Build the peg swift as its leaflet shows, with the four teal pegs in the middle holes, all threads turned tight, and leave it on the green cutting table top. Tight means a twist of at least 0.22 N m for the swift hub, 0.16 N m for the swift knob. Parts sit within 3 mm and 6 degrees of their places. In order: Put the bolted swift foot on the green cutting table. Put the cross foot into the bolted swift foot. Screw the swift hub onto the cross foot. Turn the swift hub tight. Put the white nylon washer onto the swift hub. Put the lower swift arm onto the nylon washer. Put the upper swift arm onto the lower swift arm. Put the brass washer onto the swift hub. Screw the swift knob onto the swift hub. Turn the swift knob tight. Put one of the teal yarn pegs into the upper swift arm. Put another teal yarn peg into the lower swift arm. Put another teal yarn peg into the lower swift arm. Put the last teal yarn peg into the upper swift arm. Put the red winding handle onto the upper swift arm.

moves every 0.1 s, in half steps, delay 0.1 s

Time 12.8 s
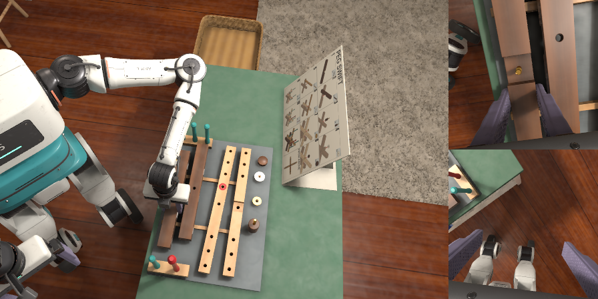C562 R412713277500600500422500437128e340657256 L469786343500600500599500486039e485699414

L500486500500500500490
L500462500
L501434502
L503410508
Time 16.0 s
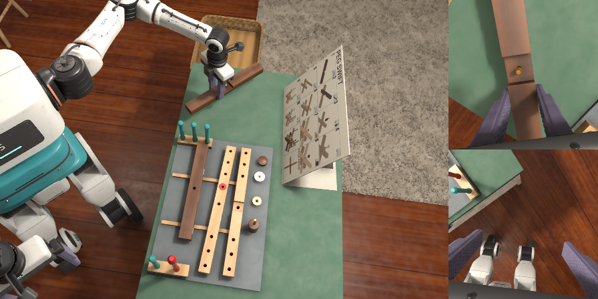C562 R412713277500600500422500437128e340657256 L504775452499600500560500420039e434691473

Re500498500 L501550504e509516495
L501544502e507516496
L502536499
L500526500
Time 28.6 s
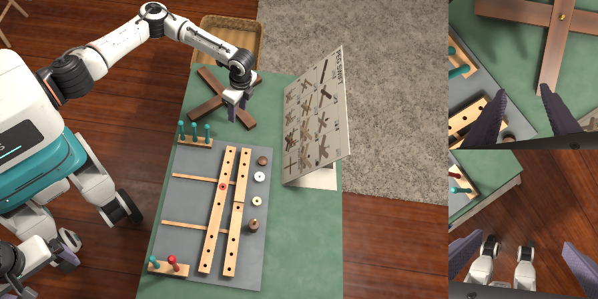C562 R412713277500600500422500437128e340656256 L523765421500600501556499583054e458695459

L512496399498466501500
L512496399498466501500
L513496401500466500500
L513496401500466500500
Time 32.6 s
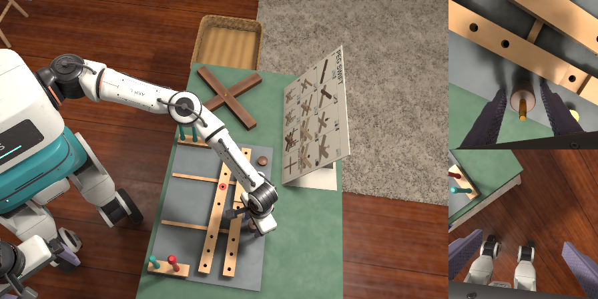C562 R412713277500600500422500437128e340656256 L535787329500600500455500589054e485695380

hold
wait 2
L500496500500500500495
L501478502
L498458507500496500500
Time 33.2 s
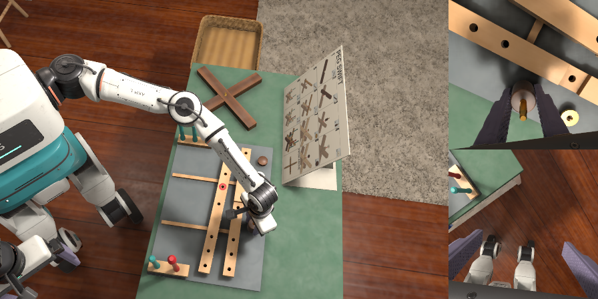C562 R412713277500600500422500437128e340656256 L535786329500600500455500589035e485695380

L495442529500486500500e513454551
L492438556500474500500e512446578
L486458583499462503500
L483482599499454503500
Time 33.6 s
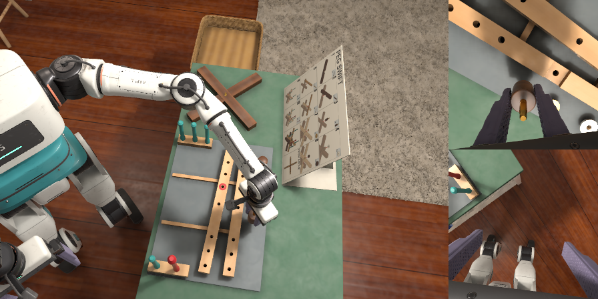C562 R412713276500600500422500437128e340657256 L534775336501600500446501584035e487686391

L482496603501450502500
L482498603501450502500
L482500603501452502500
L483500605501452502500
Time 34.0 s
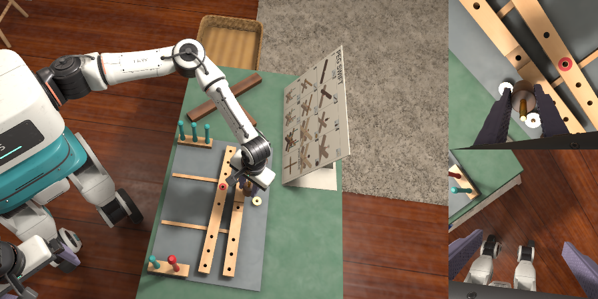C562 R412713277500600500422500437128e340657256 L530773358501600499419501558035e486684416

L483500605501450502500
L484498603501450502500
L484498603501450502500
L483498605502452499500
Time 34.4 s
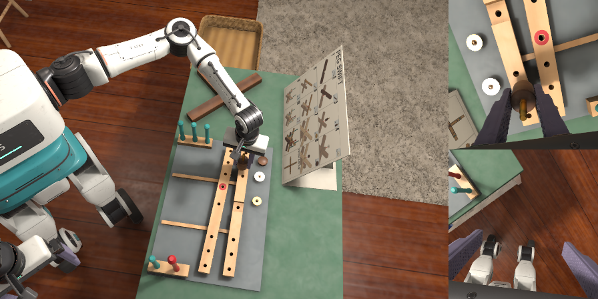C562 R412713277500600500422500437128e340657256 L526773381500600499403500524035e478687437

L482500603502452499500
L484500601500452500500e445530561
L484500601501452502500
L484500596501454502500
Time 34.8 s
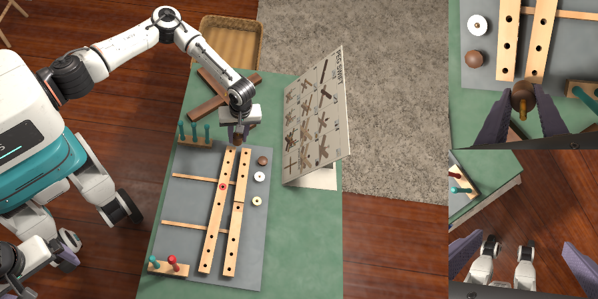C562 R412713277500600500422500437128e340657256 L522772405501600500401501486035e465692453

L485502598503456501500
L484500596500456500500
L485500594500456500500e448520533
L484502590502456499500e454518526
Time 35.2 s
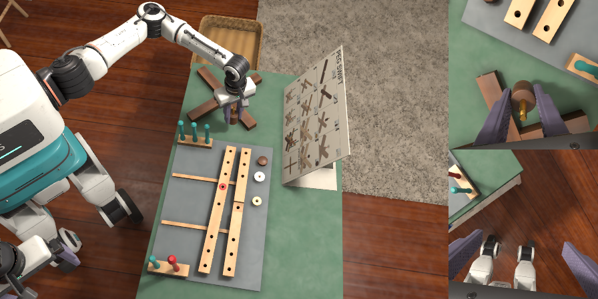C562 R412713277500600500422500437128e340657256 L518772426500600499412500452035e453697463

L487502587502458499500e459510522
L487504587501460502500e463512517
L486506583501460502500
L488508576502464499500
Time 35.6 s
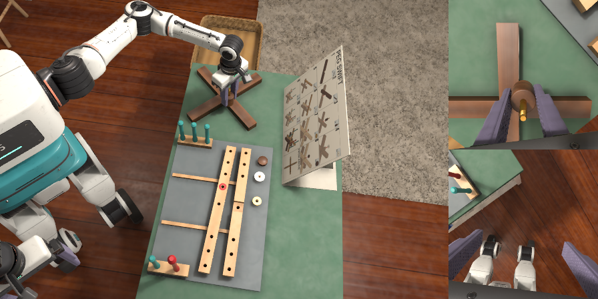C562 R412713277500600500422500437128e340657256 L515773446500600499432500427035e443701468

L492516556502474499500
L495522534500484500500
L498516518502492499500
hold
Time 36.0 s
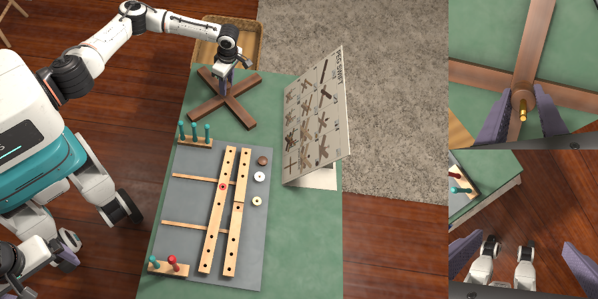C562 R412713277500600500422500437128e340656256 L513776459500600500449500414035e439702470

hold
hold
hold
L499502498498496501500
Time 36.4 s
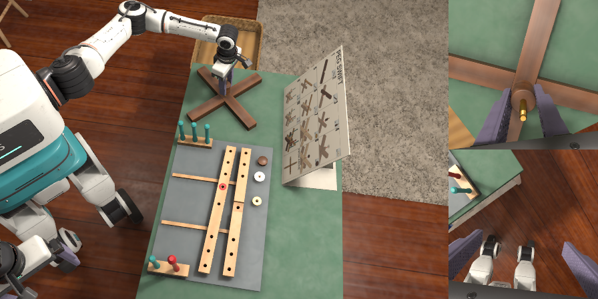C562 R412713277500600500422500437128e340656256 L513777459501600500450501413035e438702470

L499504498498490501500
L502506499500490500500
L502508499502494499500
L500510500
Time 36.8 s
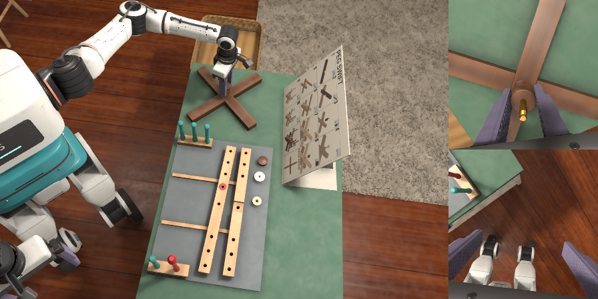C562 R412713277500600500422500437128e340656256 L513778459500600500455500411035e439702470

L500512500
L500514500
L500516500
hold
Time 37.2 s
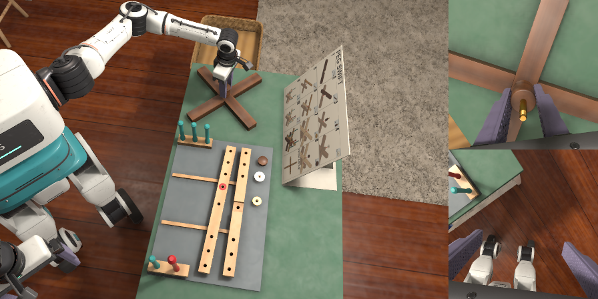C562 R412713277500600500422500437128e340656256 L513781459500600501456501410035e439702470

L500504500
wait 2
L500504500500544500500
L500504500500592500500e498500501
L500504500500608500500
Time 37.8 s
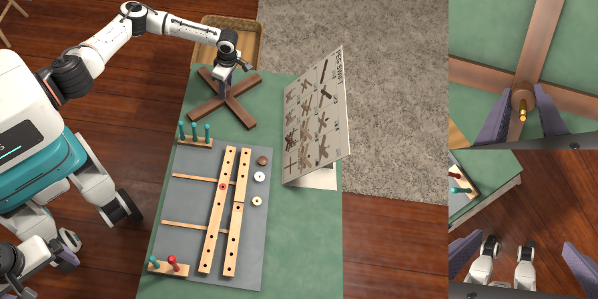C562 R412713277500600500422500437128e340656256 L513781459500600500444500417035e439702470

L500504500500608500500
L500504500500608500500
L500504500500610500500e500498500
L500504500500610500500
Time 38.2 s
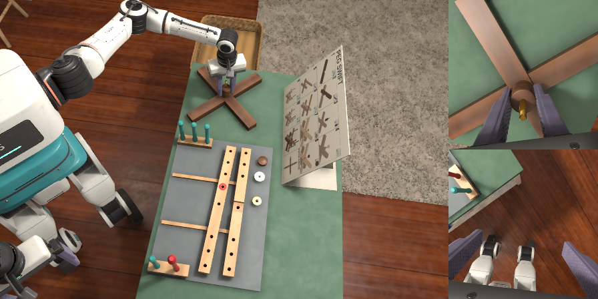C562 R412713276500600500422500437128e340657256 L513781459500600500401500484035e439700470

L500504500500608500500
L500504500500608500500e500498500
L500504500500610500500
L500504500500610500500
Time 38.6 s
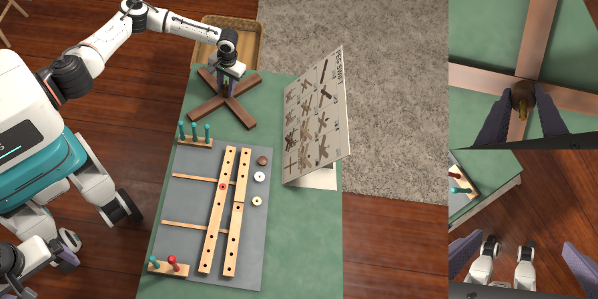C562 R412713276500600500422500437128e340656256 L513781459500600500422500562035e440700470

L500504500500610500500
L500504500500610500500e500500500
L500504500500608500500
L500504500500608500500
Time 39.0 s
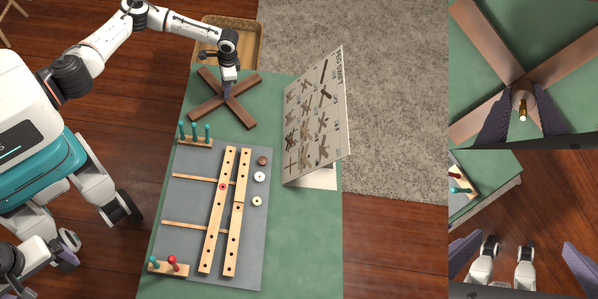C562 R412713276500600500422500437128e340656256 L513781459500600500493500600035e440698470

L500504500500610500500
L500504500500610500500e500500500
L500504500500608500500
L500504500500608500500
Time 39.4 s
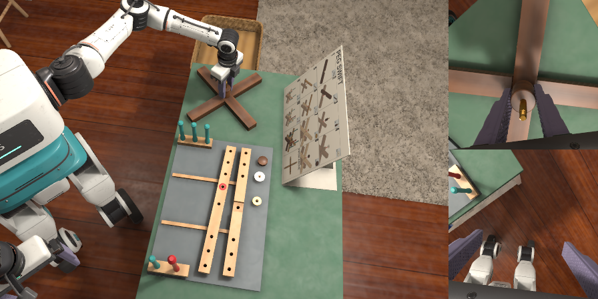C562 R412713276500600500422500437128e340657256 L513782459499600500569500572035e441697470

L500504500500610500500e498498501
L500504500500610500500
L500504500500610500500
L500504500500610500500e498498501
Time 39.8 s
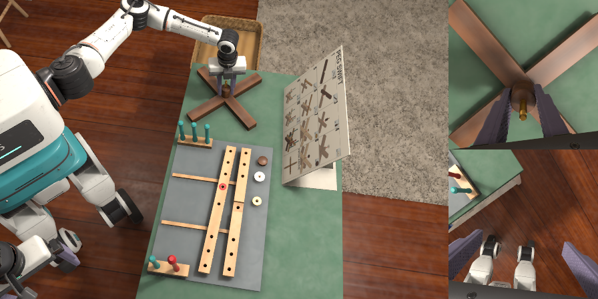C562 R412713277500600500422500437128e340657256 L513782459500600500600500498035e441696470

L500502500500608500500
L500502500500608500500
L500502500500610500500e498500501
L500502500500608500500
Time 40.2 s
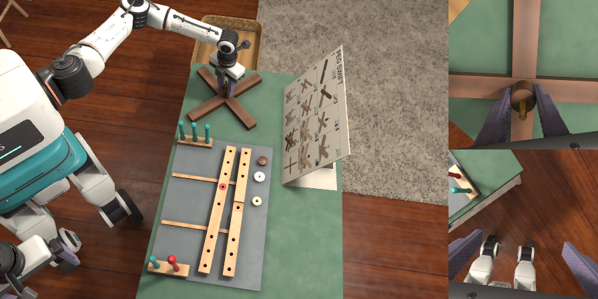C562 R412713277500600500422500437128e340656256 L513782459500600501566500425035e441695470

L500502500500600500500
L500502500500562500500
L500502500500522500500
hold
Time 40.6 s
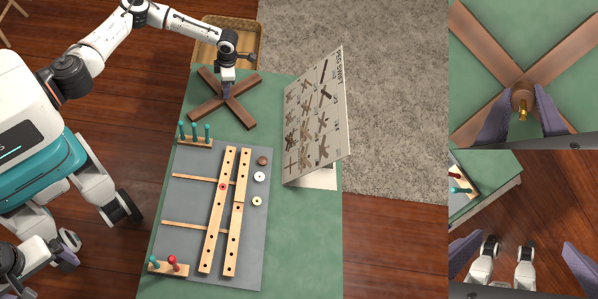C562 R412713277500600500422500437128e340656256 L513782459500600500504500400035e441695470

hold
L500502500500498500512
hold
hold
hold
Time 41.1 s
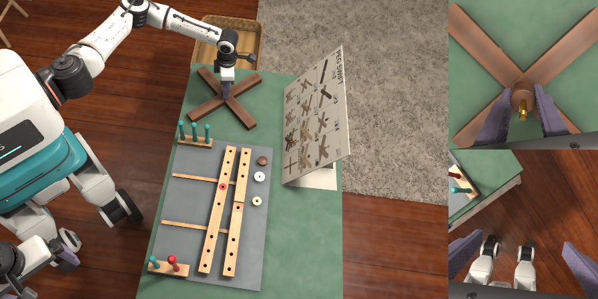C562 R412713277500600500422500437128e340656256 L513782459500600500503500400035e441695470

hold
hold
L500500500500492500500
L500500500500454500500e500506500
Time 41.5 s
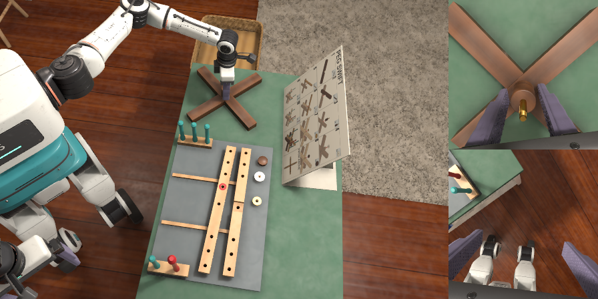C562 R412713277500600500422500437128e340656256 L513782459500600500503500400047e441695470

L500500500500414500500
L500500500500396500500e500504500
L500500500500394500500
L500500500500392500500e496506499
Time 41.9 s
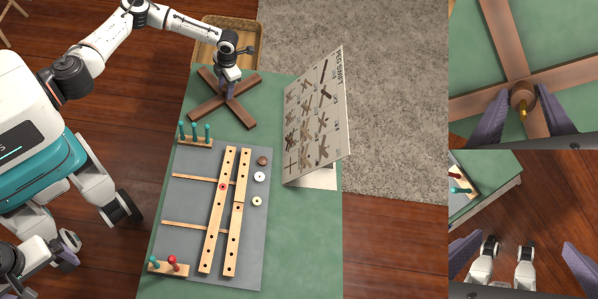C562 R412713277500600500422500437128e340657256 L513782459500600500555500417047e441695470

L500500500500392500500
L500502500500392500500
L500500500500392500500e498506501
L500498500500394500500
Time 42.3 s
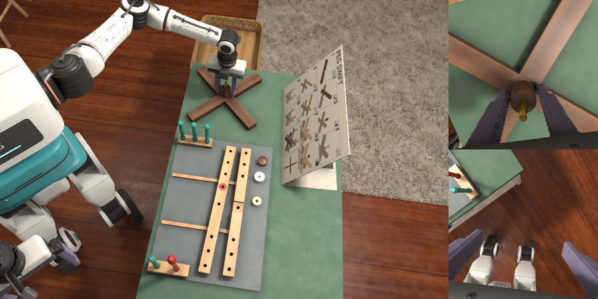C562 R412713277500600500422500437128e340656256 L513782459500600500599500484047e441696470

L498500501500394500500
L500500500500392500500e502502499
L500500500500392500500
L500500500500392500500e502506499
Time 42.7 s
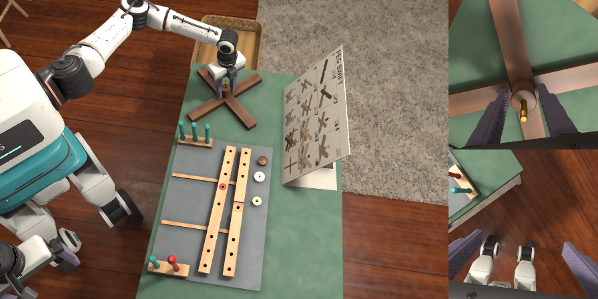C562 R412713277500600500422500437128e340656256 L513782459500600500579500562047e441697470

L500500500500392500500
L500500500498392501500e497510499
L499498498498394501500
L500500500500394500500
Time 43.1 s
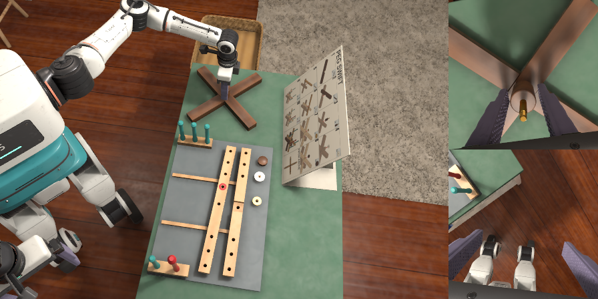C562 R412713277500600500422500437128e340656256 L513782459500600500507500600047e440698470

L500500500500392500500e498508501
L500500500500392500500
L500500500500392500500
L500500500500392500500e502506499
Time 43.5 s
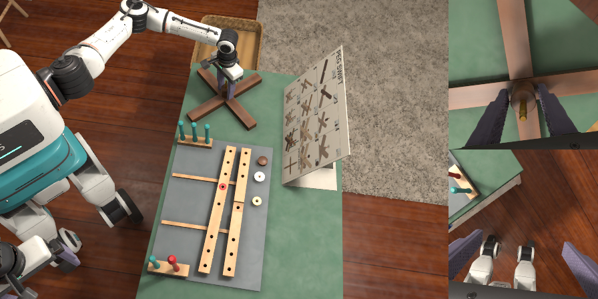C562 R412713277500600500422500437128e340657256 L513782459500600500432500573047e440699470

L500500500498394501500
L500500500498394501500
L499500498500392500500e497508499
L502500499500392500500
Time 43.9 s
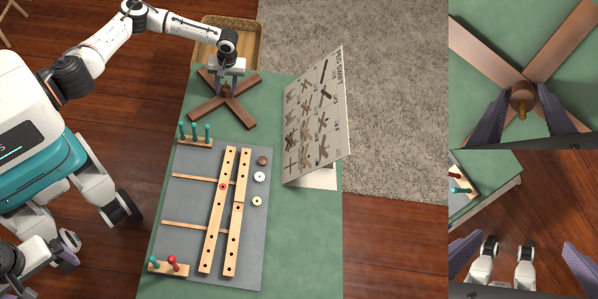C562 R412713277500600500422500437128e340657256 L513782459500600499400500499047e440700470

L500500500500392500500
L498500501500392500500e494514500
L500500500500400500500
L500500500500440500500
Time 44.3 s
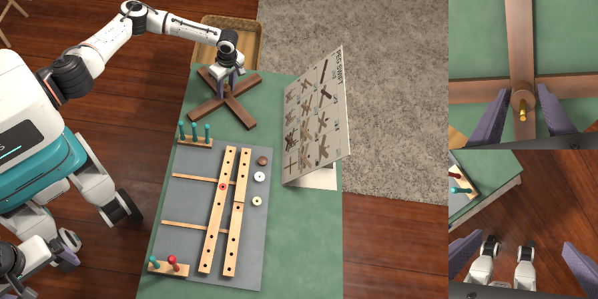C562 R412713277500600500422500437128e340657256 L513782459500600500433500426047e439702470

L500500500500480500500
hold
hold
L500500500500500500484
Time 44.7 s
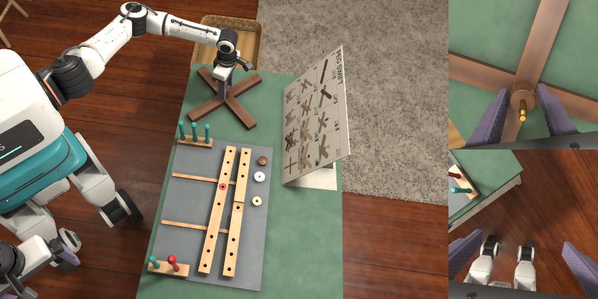C562 R412713277500600500422500437128e340656256 L513782459501600500456500410047e439703469

hold
hold
hold
L500500500500508500500
L500500500502546499500
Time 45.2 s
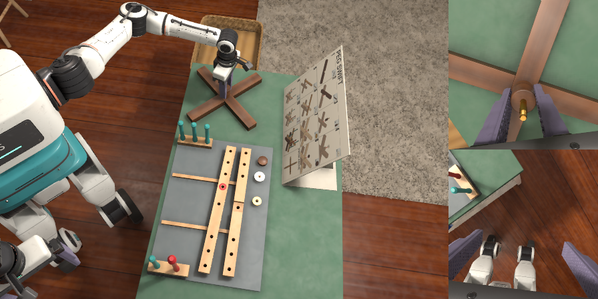C562 R412713277500600500422500437128e340656256 L513782459501600500456500410035e439703469

L500500500502588499500
L500500500500606500500e500496500
L500500500500608500500
L500500500500608500500
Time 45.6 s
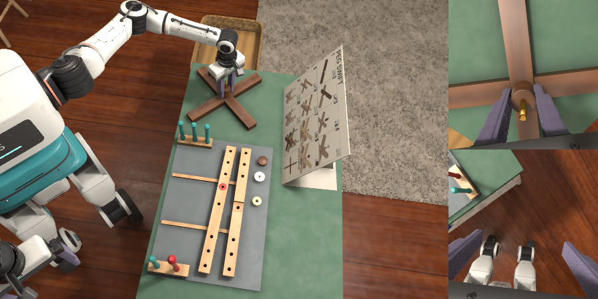C562 R412713277500600500422500437128e340656256 L513782459500600499415500447035e439702470

L500500500502608499500e503492501
L500500500502606499500
L500500500500608500500
L500500500500608500500e502498499
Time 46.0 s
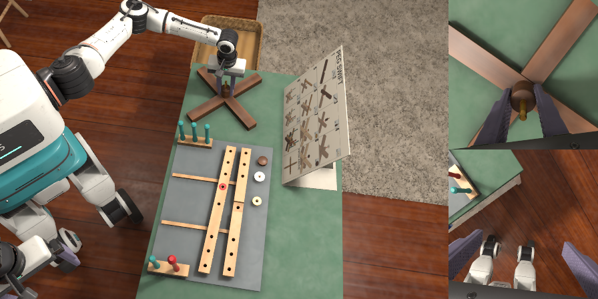C562 R412713276500600500422500437128e340657256 L513782459500600500404500526035e440700470

L500502500500608500500
L500502500500608500500
L500502500500608500500e500498500
L500502500500608500500
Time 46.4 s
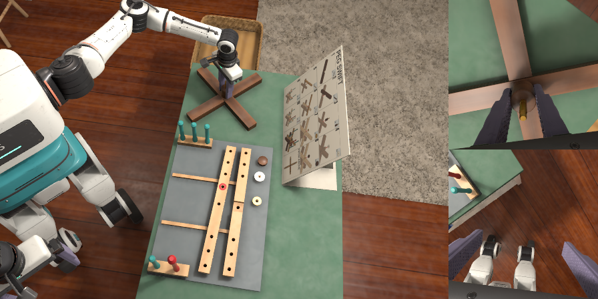C562 R412713277500600500422500437128e340656256 L513782459500600500455500589035e440698470

L500502500500608500500
L500502500500606500500
L500502500500606500500e500500500
L500502500500608500500
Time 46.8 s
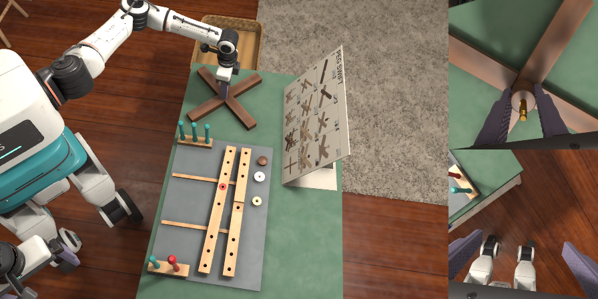C562 R412713277500600500422500437128e340657256 L513782459499600500534500594035e441697470

L500502500500608500500
L500502500500608500500e500498500
L500502500500608500500
L500502500500608500500
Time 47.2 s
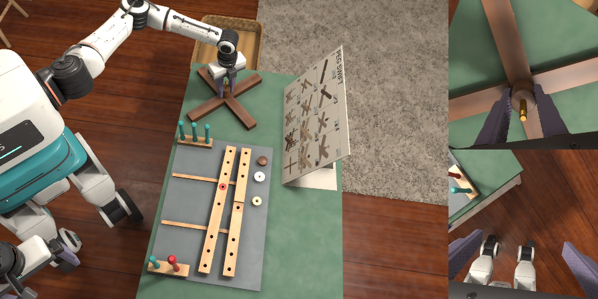C562 R412713277500600500422500437128e340657256 L513782459500600500593500538035e441697470

L500502500500608500500e500500500
L500502500500608500500
L500502500500608500500
L500502500500608500500e498500501
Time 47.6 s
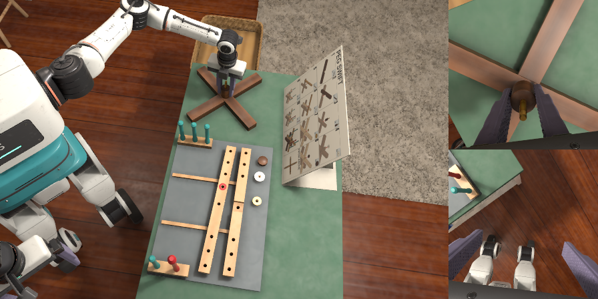C562 R412713277500600500422500437128e340656256 L513782459500600501590500457035e441696470

L500502500500608500500
L500502500500608500500
L500504500500600500500e500500500
L500504500500562500500
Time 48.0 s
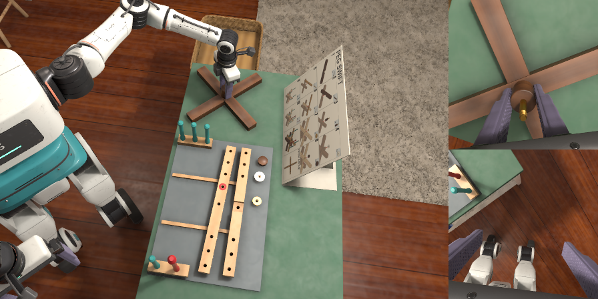C562 R412713277500600500422500437128e340656256 L513782459500600500530500404035e441695470

hold
hold
L500502500500500500500
hold
L500502500500500500512
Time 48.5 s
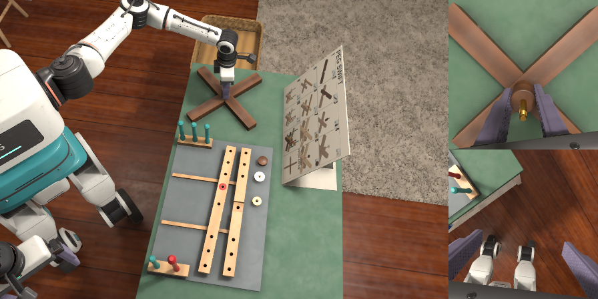C562 R412713277500600500422500437128e340657256 L513782459500600500502500400035e441695470

hold
L500502500500498500500
hold
L500502500500492500500
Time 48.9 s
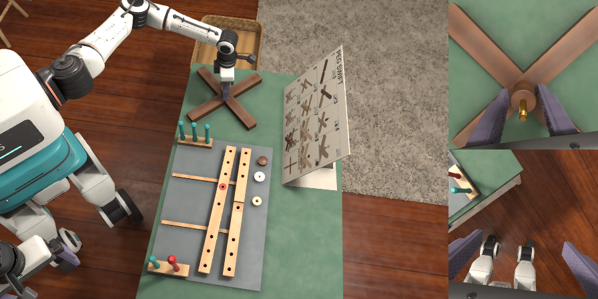C562 R412713277500600500422500437128e340657256 L513782459500600500502500400047e441695470

L500500500500454500500
L500500500500412500500
L500500500500396500500e500504500
L500500500500394500500
